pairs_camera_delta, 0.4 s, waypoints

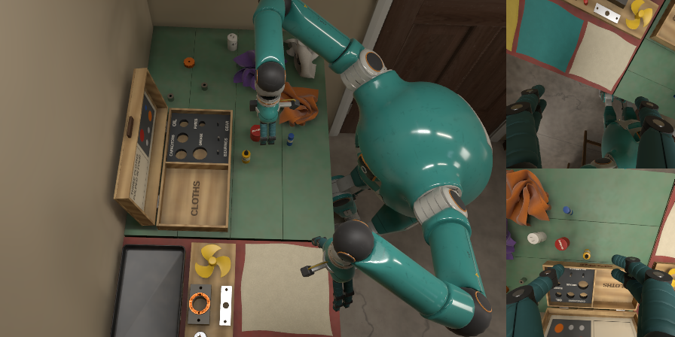R 32 -114 1327, -4 44 90, 10 89 -43, 69, tips 0 -48 146, 12 38 147, -12 38 147. L 167 230 1043, -4 44 90, -32 -86 40, 126, tips 0 75 145, 12 -74 147, -12 -74 147. Base. Camera 2126, 4 -44 -90

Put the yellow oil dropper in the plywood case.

R: position x=-29 y=+10 z=+50 rotation rx=+0.0 ry=+1.5 rz=+4.4 grip=-15 thumb thumb_x=+0 thumb_y=+12 thumb_z=-1 index index_x=+0 index_y=-10 index_z=-1 middle middle_x=+0 middle_y=-10 middle_z=-1 | L: position x=+0 y=+0 z=+0
